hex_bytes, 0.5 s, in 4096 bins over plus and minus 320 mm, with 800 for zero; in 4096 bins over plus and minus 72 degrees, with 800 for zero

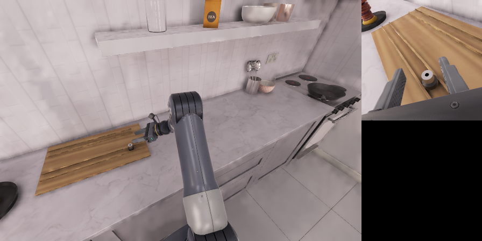R -247 592 580, -93 35 -4, -4 1 100, 52. Base. Camera 701, 0 63 77, 100 0 0

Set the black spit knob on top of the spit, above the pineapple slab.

7727FA8548047B67F8878800800800
